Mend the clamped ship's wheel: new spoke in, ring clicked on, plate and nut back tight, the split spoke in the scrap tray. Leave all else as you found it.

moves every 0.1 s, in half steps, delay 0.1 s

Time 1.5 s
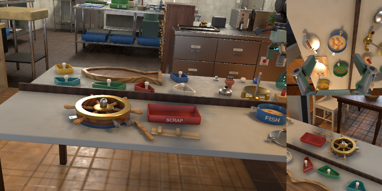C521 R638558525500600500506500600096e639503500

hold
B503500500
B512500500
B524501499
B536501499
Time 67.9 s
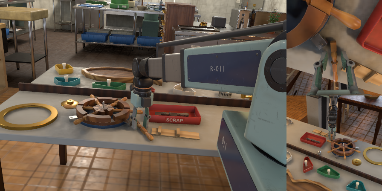C521 R504619488500600500590500543036e514555466

R500500500500500500500
hold
hold
R500496500
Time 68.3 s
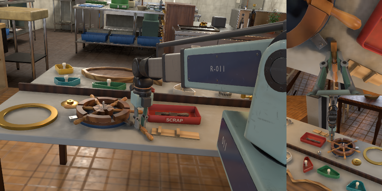C521 R504619488500600500590500543013e514555466

R500474500
R500448500
R500418500
R494400502
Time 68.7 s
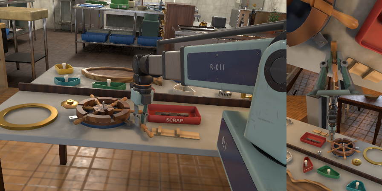C521 R504615488500600500590500543013e514553466

R475394507
R449402516500498500500
R414426526
R384452536500496500500
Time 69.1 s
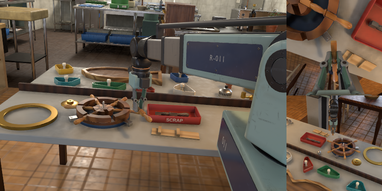C521 R500599489500600500590500543013e512540466

R365478540500496500500
R362502543500494500500
R386526535
R414546526
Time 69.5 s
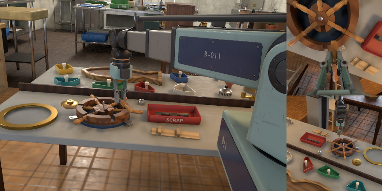C521 R481596495501600500589499546013e495536472

R450558513
R475558507
R491544502
hold
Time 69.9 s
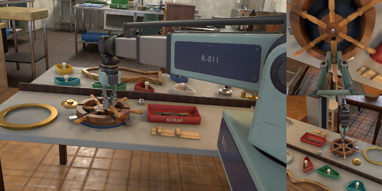C521 R473604497500600500589500546013e486542476

hold
hold
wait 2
R500502500
R500506503
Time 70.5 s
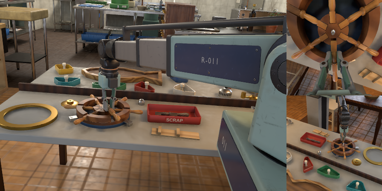C521 R473606497500600500589500546013e485545476

R500510503
R500512503
R500514500
R500514500
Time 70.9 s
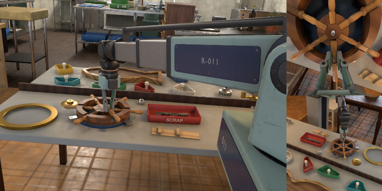C521 R473607498500600500589500546013e485546477

R500514500
R500514500
R500514500
R500514500
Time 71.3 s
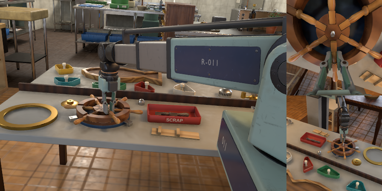C521 R473609498500600500589500546013e485548477

R500514500
R500514500
R500514500
R500514500
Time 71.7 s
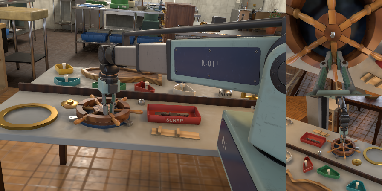C521 R473612498500600500589500546013e485549477

R500512500
hold
R500504500500498500519
hold
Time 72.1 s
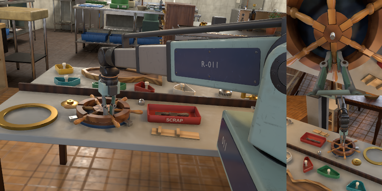C521 R473613498500600500589500546013e485551477

hold
hold
hold
hold
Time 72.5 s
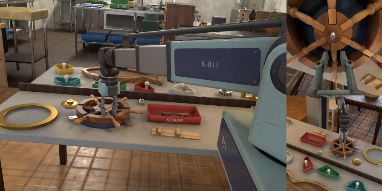C521 R473613498500600500588500547032e485551477

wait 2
R500474500
R499448498
R494422499500502500500
R484412499500504500500
R450418503498512501500
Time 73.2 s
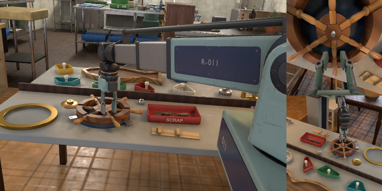C521 R473608498500600500588500547032e485546477

R411434505498518501505
R370458508500528500500
R343478509500534500500
R328490508500538500500
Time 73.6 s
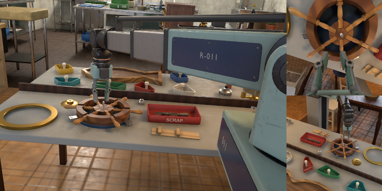C521 R462597498500600500592500540037e476537478

R320496509500538500500
R323502509500538500500
R335510508500534500507
R368520505501528502500
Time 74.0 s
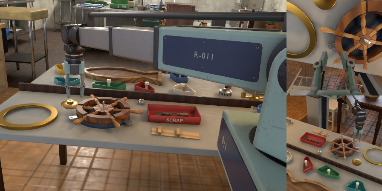C521 R436595500500600500598500521037e452536481

R405528504500520503500
R446524501
hold
R490506500500502500500
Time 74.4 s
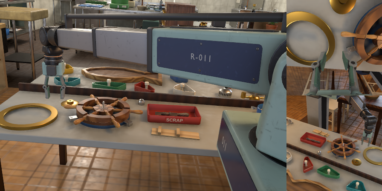C521 R419599501500600500600500509044e436539483

hold
hold
hold
R500528500
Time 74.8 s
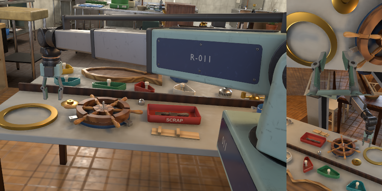C521 R417600501500600500600500508044e435540483

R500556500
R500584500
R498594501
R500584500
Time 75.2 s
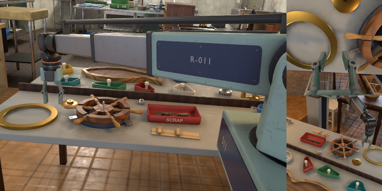C521 R417606501500600500600500508044e434545483

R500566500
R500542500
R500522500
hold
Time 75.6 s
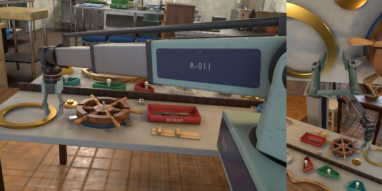C521 R417617501500600500600500508044e434555483

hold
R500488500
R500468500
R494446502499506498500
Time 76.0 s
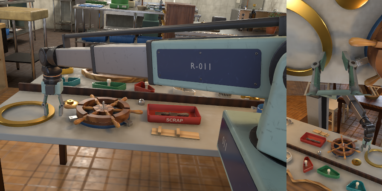C521 R417617501499600500600501508044e435555483

R488436504500514500500
R478458507500524500500
R472490509500530500500
R473524508500526500500
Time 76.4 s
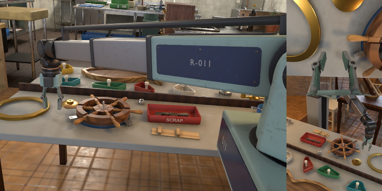C521 R416609501499600500600501502044e433548483

R481548505500518500500
R490554503
R496550501
R500532500
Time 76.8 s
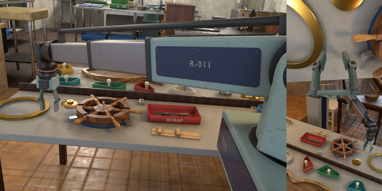C521 R413614502500600500600500491044e430553485

hold
hold
R500504500
hold
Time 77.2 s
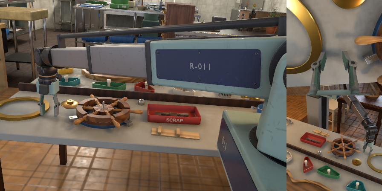C521 R413618502499600500600500490044e430556485

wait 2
R500478500
R498456501
R493430508
R486420518
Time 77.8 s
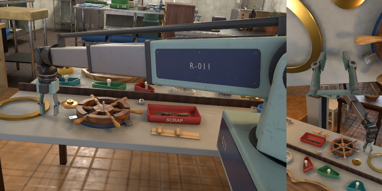C521 R412616502499600500600501490044e430554485

R469426539
R455442560
R450462566
R455480560
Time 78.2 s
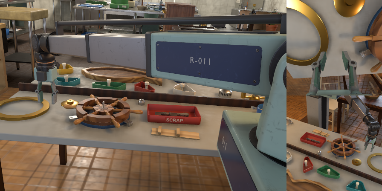C521 R409605506499600500600501490044e426545489

R469492539
hold
hold
hold
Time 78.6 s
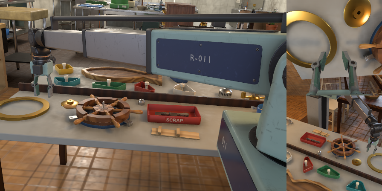C521 R403602514500600500600500490044e421543496

hold
R501524502
R501548502
R501572502
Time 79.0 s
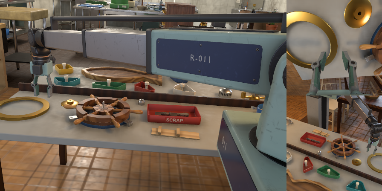C521 R403604514500600500600500490044e420543496

R500580503
R500572500
R500556500
R500536500
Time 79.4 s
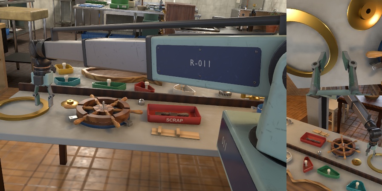C521 R403615514500600500600500490044e420553497

hold
hold
R500502500
hold
hold
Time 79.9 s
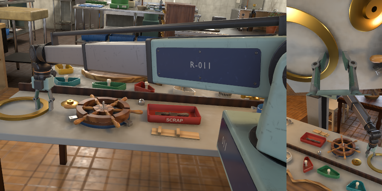C521 R403618514500600500600500490044e420557497

R500500500502500499466
hold
hold
hold
hold
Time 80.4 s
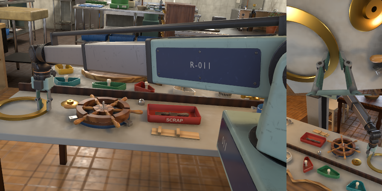C521 R403618514500600500600500490027e420557496

hold
R500484500
R500456500
R503422500
R507394500
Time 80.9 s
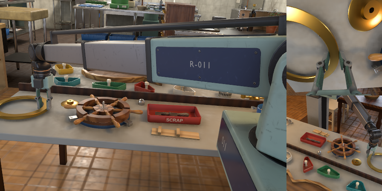C521 R403615514501600500600499490027e420555496

R529386498
R562394495
R602418492
R640448491
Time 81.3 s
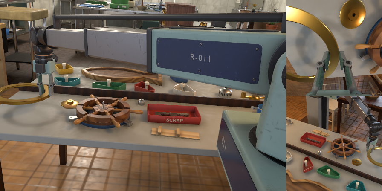C521 R408599514501600500600499490027e423541496

R663474489
R674488488
R681494487
R681498487
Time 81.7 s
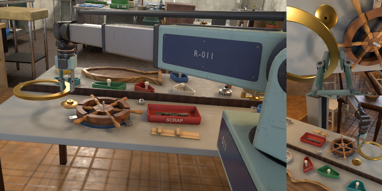C521 R432595513500600500600500490027e444535493

R681498487
R681498487
R683500489
R683502489
